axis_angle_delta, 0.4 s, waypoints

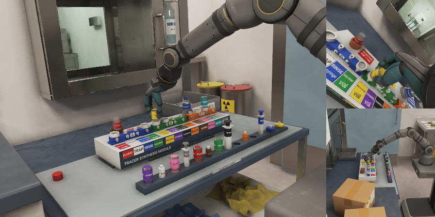R 656 49 902, 2 0 -100, 100 -1 2, 16, tips 12 24 104, 20 52 105, 5 53 104. Base. Camera -69 567 1145, 77 -59 -25, -62 -78 -7

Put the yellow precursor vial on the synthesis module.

position: -0.2 -0.1 -0.8; rotation: -0.11 0.96 0.25 0.8; gripper: 0.1; thumb: 0.2 1.3 -0.4; index: -0.1 -0.6 -0.2; middle: 0.0 -0.6 -0.2
base: 0.0 0.0 0.0
